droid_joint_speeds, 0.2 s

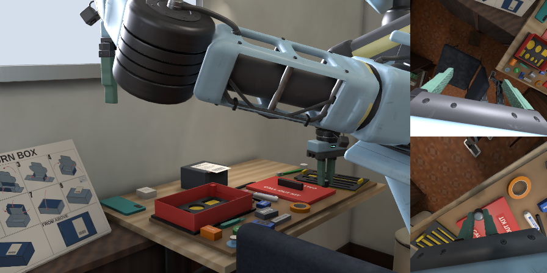R joints 95 83 -88 137 -105 80 -92, 325 -347 77, 1 0 -100, 54 84 0, 21. L joints 132 49 -76 94 -76 115 -131, 490 296 376, 1 0 -100, 0 -100 0, 110. Torso joints 418. Base. Camera 3 867 438, 51 -84 -19, -86 -52 -1

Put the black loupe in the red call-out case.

[0.65, -0.66, -0.23, -0.21, 0.31, 0.29, 0.88, 0.84, 0.02, 0.00, 0.01, 0.00, 0.01, 0.01, 0.01, 0.00, -0.004, 0.000, 0.000, 0.00]
